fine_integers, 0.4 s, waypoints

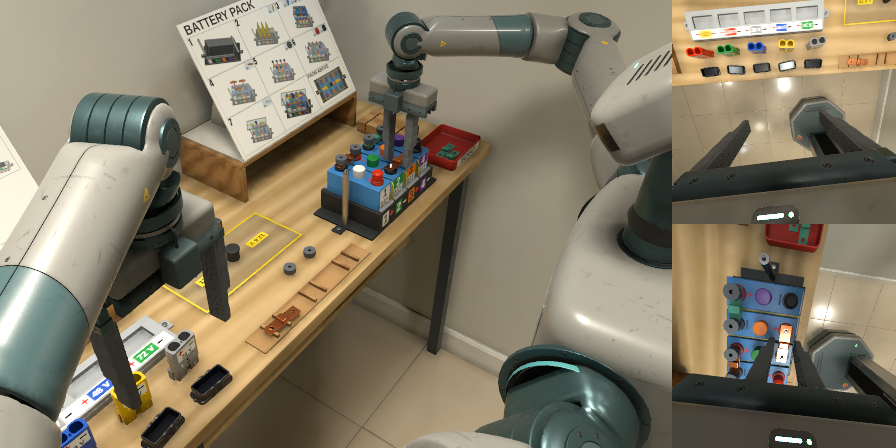R 542 -433 124, -1 0 -100, -100 8 1, 34. L 451 287 292, 0 0 -100, 0 -100 0, 128. Base. Camera 81 565 803, 41 -67 -62, -85 -53 0
54166,-43301,12421,21331,-23032,-93,3412,45117,28670,29172,31409,10,-20,12800,0,0,0

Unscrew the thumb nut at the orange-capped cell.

56199,-43957,16127,18064,-25675,-124,3411,45105,28669,29180,31407,10,-16,12800,4,-19,0
